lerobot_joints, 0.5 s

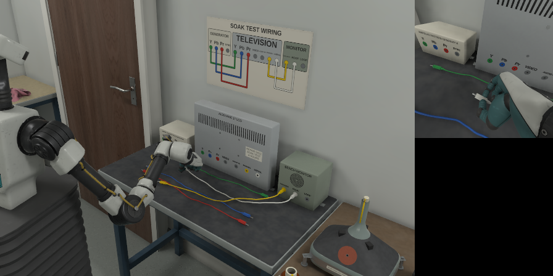R joints 19 31 100 37 -68 31, 563 -348 812, 15 39 -91, 95 -30 3, 0, tips 19 35 106, 19 55 108, 7 44 64, -10 41 57, -21 41 52. Torso joints 272. Base. Camera -732 -1073 1703, 81 39 -44, 43 -90 0
{"j1.pos": 19.2, "j2.pos": 31.5, "j3.pos": 100.3, "j4.pos": 36.8, "j5.pos": -67.6, "j6.pos": 31.5, "grip.pos": 0, "thumb_x.pos": 18.9, "thumb_y.pos": 35.1, "thumb_z.pos": 106.0, "index_x.pos": 18.5, "index_y.pos": 55.3, "index_z.pos": 108.4, "middle_x.pos": 6.7, "middle_y.pos": 43.6, "middle_z.pos": 64.3, "ring_x.pos": -10.1, "ring_y.pos": 40.9, "ring_z.pos": 57.2, "little_x.pos": -21.3, "little_y.pos": 40.5, "little_z.pos": 51.7, "t1.pos": 272.2, "forward.pos": 0.0, "left.pos": 0.0, "turn_left.pos": 0.0}

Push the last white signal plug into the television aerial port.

{"j1.pos": 19.4, "j2.pos": 32.1, "j3.pos": 100.9, "j4.pos": 36.6, "j5.pos": -68.2, "j6.pos": 33.0, "grip.pos": 0, "thumb_x.pos": 18.9, "thumb_y.pos": 45.6, "thumb_z.pos": 100.0, "index_x.pos": 21.7, "index_y.pos": 43.3, "index_z.pos": 100.3, "middle_x.pos": 6.7, "middle_y.pos": 44.6, "middle_z.pos": 62.8, "ring_x.pos": -10.8, "ring_y.pos": 43.5, "ring_z.pos": 55.8, "little_x.pos": -21.2, "little_y.pos": 41.3, "little_z.pos": 50.6, "t1.pos": 272.2, "forward.pos": -0.1, "left.pos": -0.3, "turn_left.pos": 0.0}
